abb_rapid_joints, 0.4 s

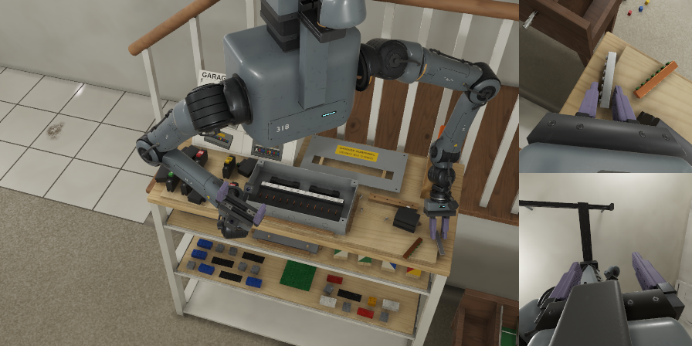R joints -43 23 -21 131 44 72 143, 240 -246 565, 38 0 92, 73 61 -30, 94. L joints 27 68 -122 85 33 -7 -107, 212 449 30, 48 -19 -85, -37 -93 0, 28. Torso joints 698. Base. Camera 1128 -541 1625, -65 25 -72, 39 92 -3
T_ROB_R: MoveAbsJ [-43.2,22.7,-20.7,130.7,43.9,72.3,142.5], vmax, fine, tool0;
T_ROB_R: g_MoveTo 94.0;
T_ROB_L: MoveAbsJ [27.3,68.3,-121.6,85.3,33.4,-6.5,-107.0], vmax, fine, tool0;
T_ROB_L: g_MoveTo 28.0;
Set_torso [698.1];
Set_base [0.0,0.0,0.0];

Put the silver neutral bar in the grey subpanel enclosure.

T_ROB_L: MoveAbsJ [27.2,68.2,-121.5,85.2,33.4,-6.7,-107.0], vmax, fine, tool0;
T_ROB_L: g_MoveTo 0.0;
Set_base [-0.1,-0.1,0.0];
